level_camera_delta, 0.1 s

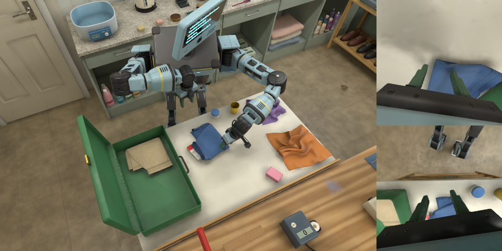R -38 1082 930, -2 100 -1, 81 2 59, 52. L 173 1208 738, -26 96 11, -84 -17 -52, 56. Base. Camera 1240, -2 81 58, 100 3 0

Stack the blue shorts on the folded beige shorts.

R535522486497504504500 L500500500 B500500500
